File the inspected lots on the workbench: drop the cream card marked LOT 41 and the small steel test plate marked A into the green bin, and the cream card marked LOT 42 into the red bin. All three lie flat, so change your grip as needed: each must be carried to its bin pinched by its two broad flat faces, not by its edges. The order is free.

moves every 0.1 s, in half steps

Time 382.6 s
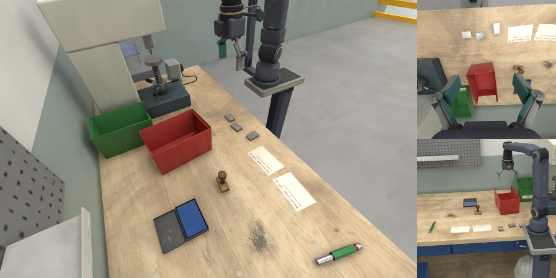C545 R515568400500600500543500410096e561506459

R500500500500500500460
R505512493500500500460
R511530482500500500460
R518548470
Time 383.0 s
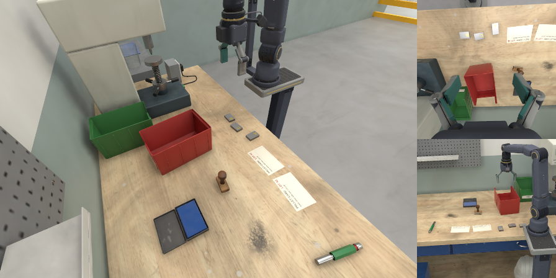C545 R517572397500600500543500410095e560506458

R522564459
R527576452500498500460
R530580449498498498460
R530580445495498497460
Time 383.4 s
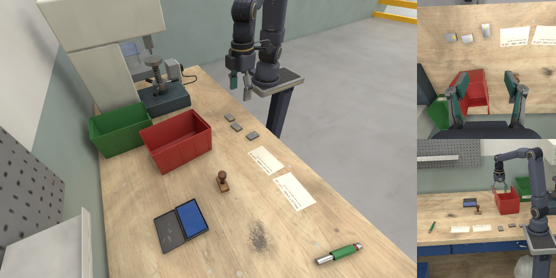C545 R523589387501600500544500410064e556508451

R531576441493498497461
R532574436489496494500
R533570430483492489500
R534562426479490486500
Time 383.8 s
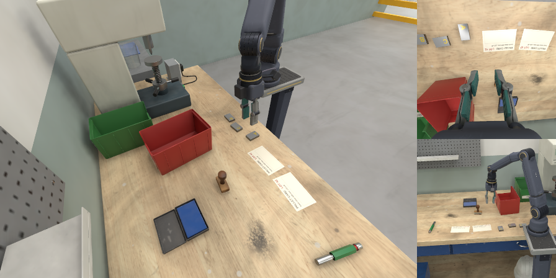C545 R530605372507599492547489412030e551511439

R535556421474490485500
R537554421473490485500
R541554422473492485500
R544554426474494485500
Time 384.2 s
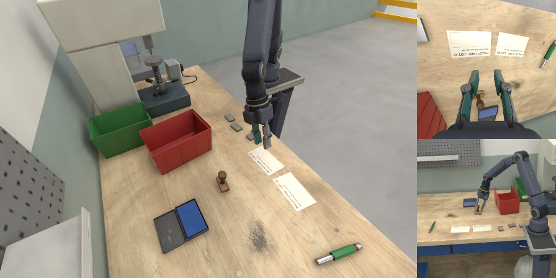C545 R539618355519595475550468420030e544517429

R546556427475494487500
R549558429477494486500
R549558431477496488500
R550556433477496488500
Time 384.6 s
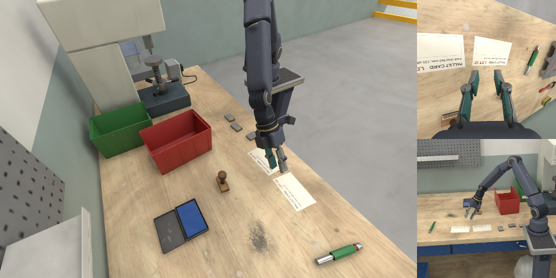C545 R550631340529587461549451428030e536528418

R550556433475496487500
R539550441474496485500
R526536456476496484500
R511524473482496489500
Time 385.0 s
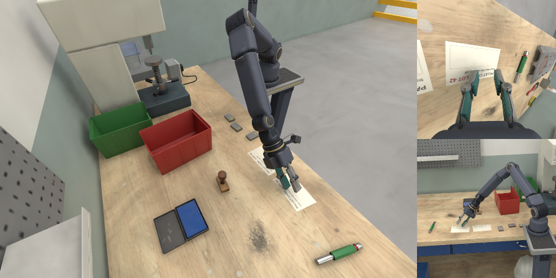C545 R558641329540576449545435439030e523544410

R502522487
R499522496
R498518500
R500516500
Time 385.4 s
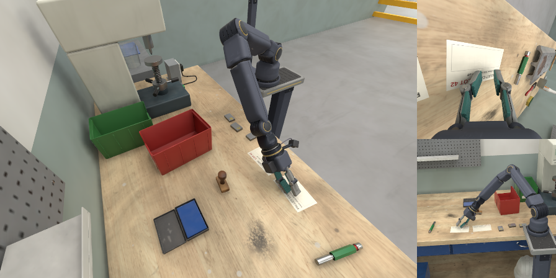C545 R558644329541575447545433441028e518550410

R502512500
hold
hold
R502502500
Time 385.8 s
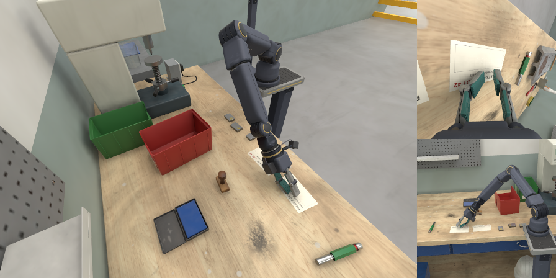C545 R558645329541575447545433441028e518551410

R515498501
R534496505498500498500
R551496508
R561500508497500496500
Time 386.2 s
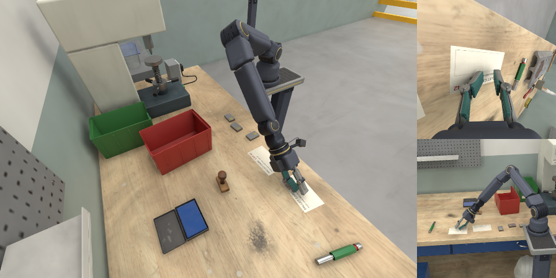C545 R566644330541573446545432442028e519550409

R573500508495500497500
R573500510495500497500
R569502510497500496500
R563502510497500496500
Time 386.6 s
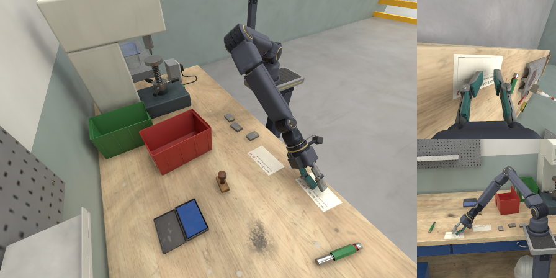C545 R582644332543571444543430444028e521553406

R550500506497500496500
R538500505498500498500
R519502502
hold
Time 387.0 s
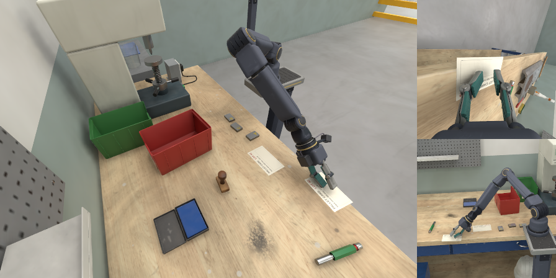C545 R588644333543570443542428445028e523554403

hold
hold
R511500506
R520500510
R516502509
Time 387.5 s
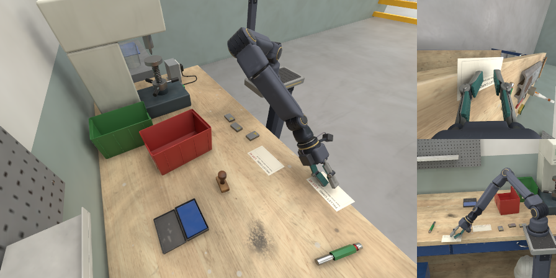C545 R591644334543570443542428445028e524554403

hold
hold
hold
R500474498496504499500
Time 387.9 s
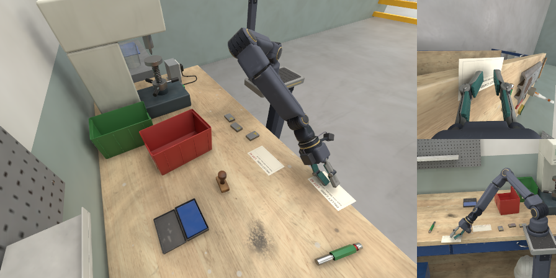C545 R591644335543569442542428445028e524555402

R500452500491508498500
R509456502487512497500
R517472503482516493500
R526486505478520492500
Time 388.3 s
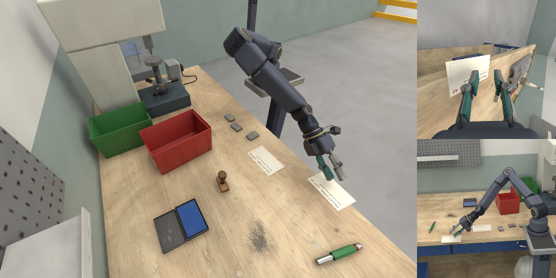C545 R594636335539561431534421449030e521554405

R528496509474524493500
R533504510472524491500e496594468
R535508511471524489500e511600463
R533512512472524491500e531596461
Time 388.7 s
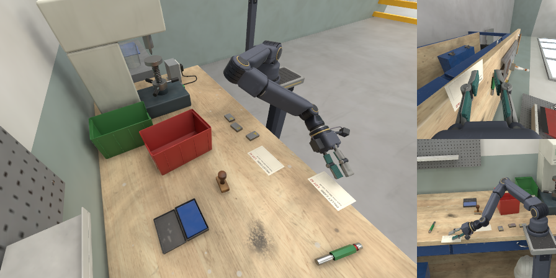C545 R601636337528543414520410462030e520573398

R531514510472526491500
R528518509472526491500
R524522509472524491500
R518526507472524491500
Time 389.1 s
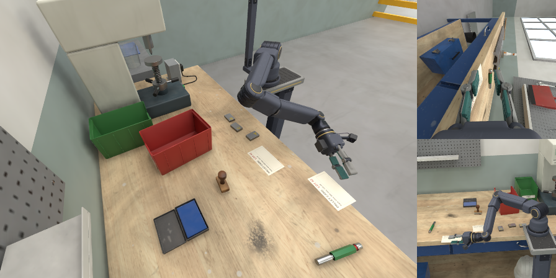C545 R607641339513522403508403479030e531592391

R513530505474524493500
R507532503478522494500
R498532502480518494500
R496524499485514495500
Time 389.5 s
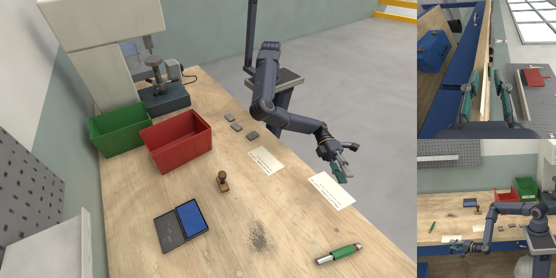C545 R608647340498505400501400495030e543607389

R491516498491508498500
R484508493496504499500
R477502488
R473500487
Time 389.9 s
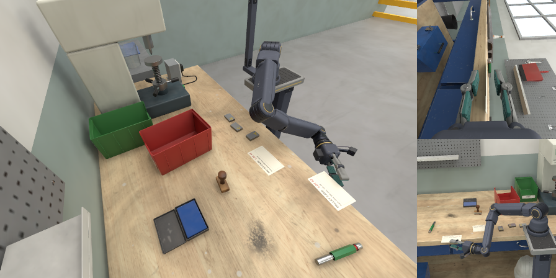C545 R604649338495502400500400498030e543610390

R473500487
R475500489
R482500491
R491500496
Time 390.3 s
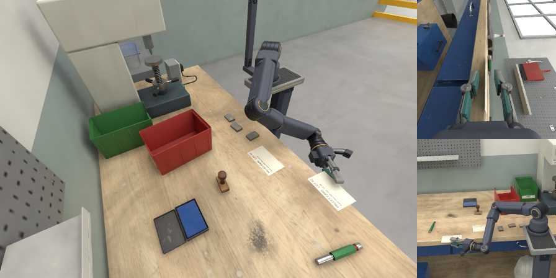C545 R599649336495502400500400498030e539608391

R498500498
hold
hold
R500500500500500500470
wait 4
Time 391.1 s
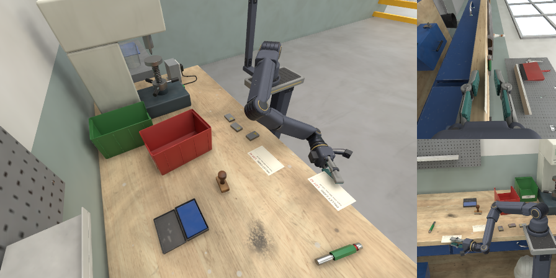C545 R599649336495503400500400497027e538608391

hold
hold
hold
hold
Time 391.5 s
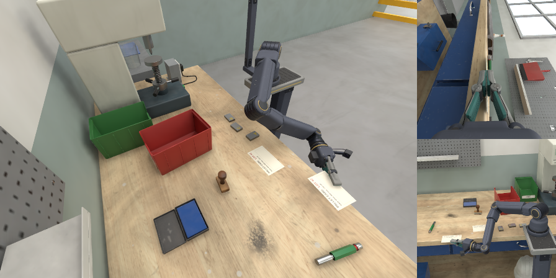C545 R599649336495503400500400497000e538608391

hold
hold
hold
R497478496502498502500
R494452491505496503500
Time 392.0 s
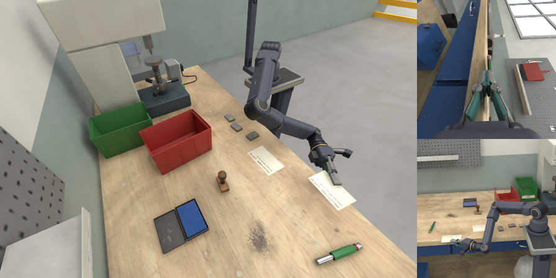C545 R599647336496503400500400497000e538606391

R491430487509496504500
R487416484511496504500
R476410482511494506500
R465410480511490506500
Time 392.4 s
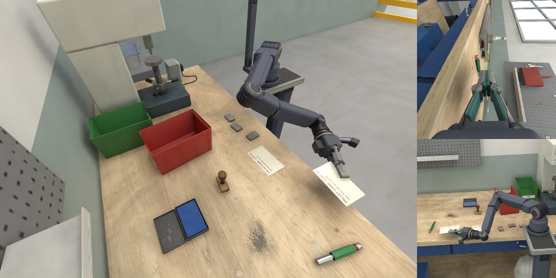C545 R595630332499511401504401489000e529590392

R447422480513488505500
R427436480518488507500
R413452483517486505500
R407464486517486505500e425426591
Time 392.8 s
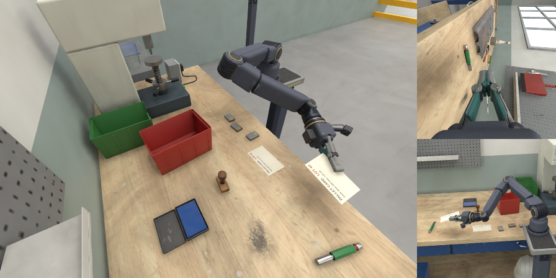C545 R581615328508523403510403478000e513569405

R402476489517486505500
R401482494519488502500
R400482502521490502500
R400480512523492502500
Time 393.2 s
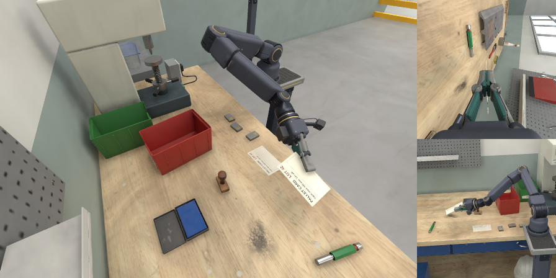C545 R559610327516537408515407466000e502554425

R402478522523496502500
R406476529523500502500
R407474535525502501500
R410474539527502501500
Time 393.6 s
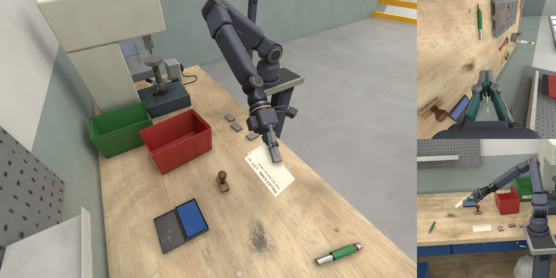C545 R537605333517552417516415450000e506536441

R411474543527502501500
R413472546525504501500
R414470550527506501500
R415470552527508501500
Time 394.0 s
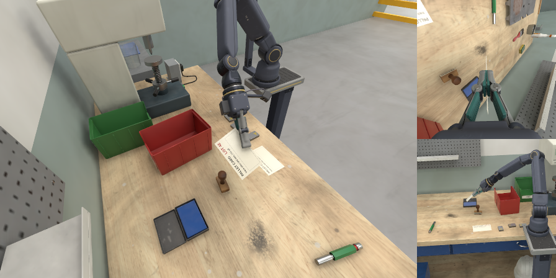C545 R518599343515568428515426434000e521521447

R417470554527508501500
R417472556529508500500
R418474557529508500500
R418476557529508500500
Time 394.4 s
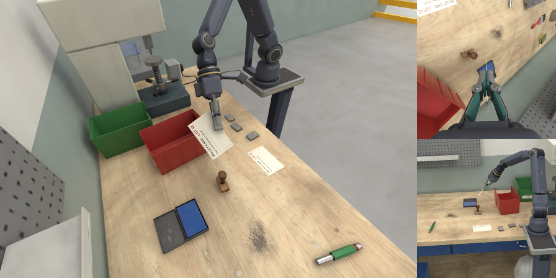C545 R500592356511581442510441420000e528517448

R418478557529510500500
R418482559531510502500
R416490560533510501500
R416498560533510501500
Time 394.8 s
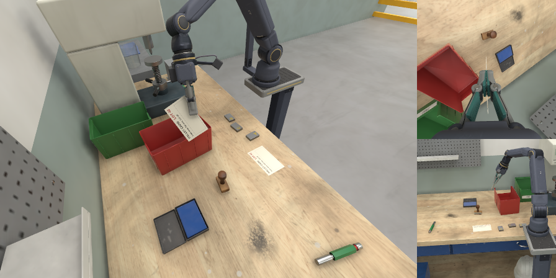C545 R482587369507592461504460408000e526519446

R422510557533510501500
R431524551533512501500
R448546537529510502500
R470566522525508503500
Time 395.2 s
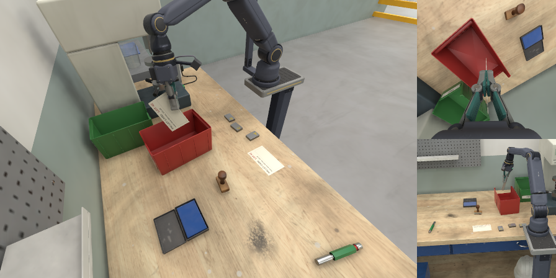C545 R467591380505598482496482402000e518525441

R489584508521508504500
R502592500515508505500
R507586496513506503500
R507574496511504504500
